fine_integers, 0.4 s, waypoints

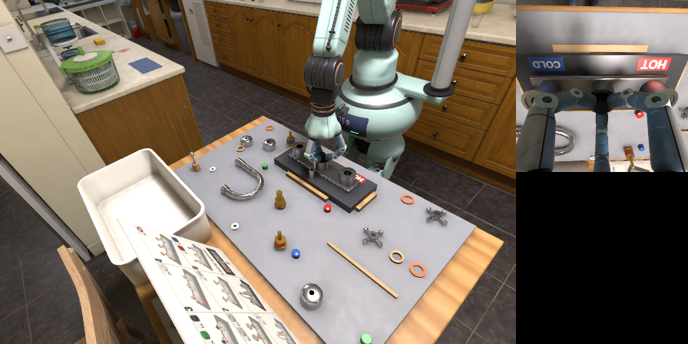R 399 131 945, 2 3 -100, 49 87 4, 17, tips 0 -17 133, 15 8 133, -13 7 132. Base. Camera 893 545 1472, -41 -63 -66, -77 62 -12
39932,13100,94457,7922,30273,590,1666,0,-1736,13301,1459,793,13288,-1315,725,13236,0,0,0

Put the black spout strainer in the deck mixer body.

39932,13100,94483,7923,30273,588,2984,0,-2336,13301,1959,1093,13288,-1915,1025,13236,8,0,0
